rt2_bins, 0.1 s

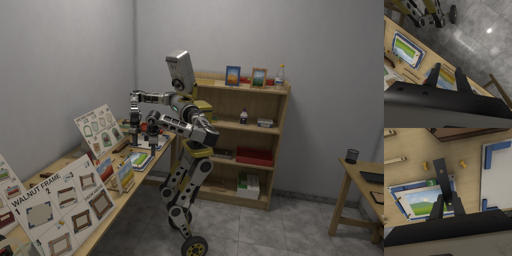R 367 -84 97, -1 0 -100, -48 -88 1, 21. L 338 368 238, -5 -26 -96, 19 95 -26, 36. Base. Camera 611 1634 846, -34 -88 -34, -94 34 6

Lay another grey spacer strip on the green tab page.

0 131 147 128 127 127 126 254 128 128 128 128 128 128 172 128 128 128
